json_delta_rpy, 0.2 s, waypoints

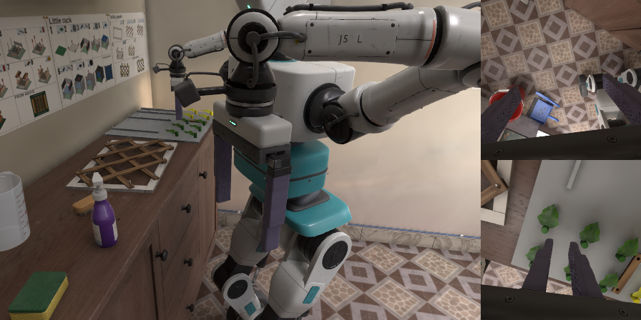R 116 -608 89, 1 1 -100, -42 -91 -1, 25. L 364 347 238, 0 0 -100, 0 -100 0, 128. Base. Camera 592 710 529, -47 -78 -42, -87 50 4

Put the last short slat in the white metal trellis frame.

{"right": {"position": {"x": -37.5, "y": -40.3, "z": -5.0}, "rotation": {"roll": -0.3, "pitch": 0.4, "yaw": -5.5}}, "left": {"position": {"x": -0.1, "y": -0.2, "z": 0.0}, "rotation": {"roll": 0.1, "pitch": 0.0, "yaw": 0.0}}}
